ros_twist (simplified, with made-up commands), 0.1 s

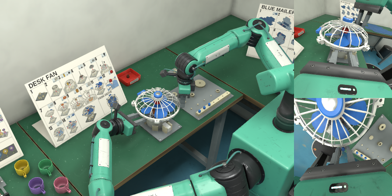R 505 -24 138, 0 0 -100, 69 -73 1, 22. L 587 147 100, -3 -97 -25, -100 3 0, 31. Base. Camera -218 899 1168, 54 -53 -65, -69 -72 1

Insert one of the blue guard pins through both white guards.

right_twist: {linear: {x: 0.003, y: -0.004, z: 0.042}, angular: {x: 0.00, y: 0.00, z: 0.00}}
right_gripper: {position: 0.022}
left_twist: {linear: {x: 0.000, y: 0.000, z: 0.000}, angular: {x: 0.00, y: 0.00, z: 0.00}}
left_gripper: {position: 0.021}
cmd_vel: {linear: {x: 0.000, y: 0.000}, angular: {z: 0.00}}
